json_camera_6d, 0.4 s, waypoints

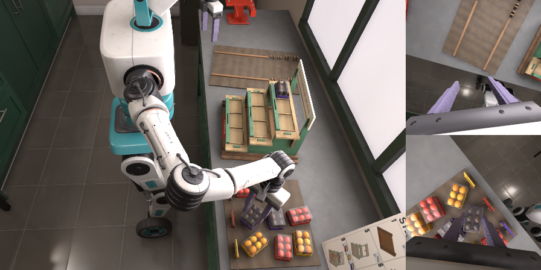R 170 266 985, -17 71 68, -73 -56 40, 50. L 29 -473 1363, -4 61 79, 46 72 -53, 86. Base. Camera 1816, 4 -61 -79
{"right": {"position": [0.170, 0.266, 0.985], "rotation": [-0.664, 0.423, -0.616, -0.727, -0.558, 0.401], "gripper": 0.050}, "left": {"position": [0.029, -0.473, 1.363], "rotation": [0.888, -0.344, 0.305, 0.458, 0.716, -0.527], "gripper": 0.086}, "base": [0.000, 0.000, 0.000]}

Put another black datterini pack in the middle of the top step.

{"right": {"position": [0.186, 0.190, 0.958], "rotation": [-0.827, 0.262, -0.498, -0.522, -0.687, 0.506], "gripper": 0.048}, "left": {"position": [0.029, -0.473, 1.363], "rotation": [0.888, -0.344, 0.305, 0.458, 0.716, -0.527], "gripper": 0.086}, "base": [0.000, 0.000, 0.000]}
